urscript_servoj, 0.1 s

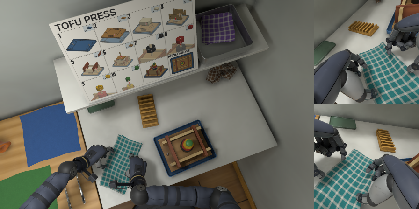R joints 19 12 -63 104 -17 -87 103, 448 14 51, 19 31 -93, 84 -54 0, 37, tips 15 11 125, 15 82 125, 6 44 74, -10 40 66, -21 39 59. L joints 70 38 -108 83 113 -23 -19, 508 90 51, -27 -24 -93, -68 73 1, 36, tips 15 -11 124, 15 -82 125, 7 -43 74, -10 -40 66, -21 -39 59. Torso joints 796. Base. Camera 347 -74 1180, 27 -12 -96, -38 -93 1
servoj([0.3241, 0.2180, -1.1017, 1.8108, -0.2945, -1.5124, 1.7961]) # right
rq_move(157) # right
set_thumb([0.015, 0.011, 0.125]) # right
set_index([0.015, 0.082, 0.125]) # right
set_middle([0.006, 0.044, 0.074]) # right
set_ring([-0.010, 0.040, 0.066]) # right
set_little([-0.021, 0.039, 0.059]) # right
servoj([1.2131, 0.6700, -1.8860, 1.4491, 1.9763, -0.4051, -0.3229]) # left
rq_move(158) # left
set_thumb([0.015, -0.011, 0.124]) # left
set_index([0.015, -0.082, 0.125]) # left
set_middle([0.007, -0.043, 0.074]) # left
set_ring([-0.010, -0.040, 0.066]) # left
set_little([-0.021, -0.039, 0.059]) # left
set_torso([0.796])
set_base([0.000, 0.000, 0.0000])

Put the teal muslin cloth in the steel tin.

servoj([0.3198, 0.2139, -1.1019, 1.8041, -0.3019, -1.5130, 1.8041]) # right
set_index([0.015, 0.082, 0.126]) # right
set_middle([0.006, 0.043, 0.074]) # right
set_little([-0.021, 0.039, 0.060]) # right
servoj([1.2088, 0.6655, -1.8863, 1.4446, 1.9745, -0.4011, -0.3223]) # left
set_thumb([0.015, -0.012, 0.124]) # left
set_middle([0.006, -0.043, 0.074]) # left
set_little([-0.021, -0.040, 0.059]) # left
set_base([0.000, 0.000, 0.0003])
